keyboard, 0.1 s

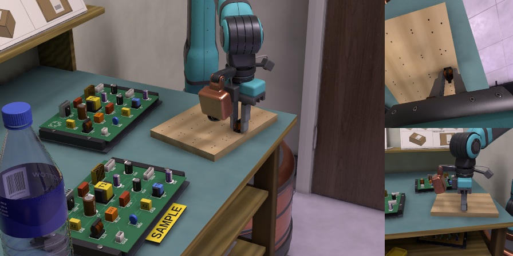R 100 704 1355, 0 100 0, 77 0 -64, 20. Camera 1582, -1 46 89, 100 2 0

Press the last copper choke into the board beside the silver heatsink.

> x20
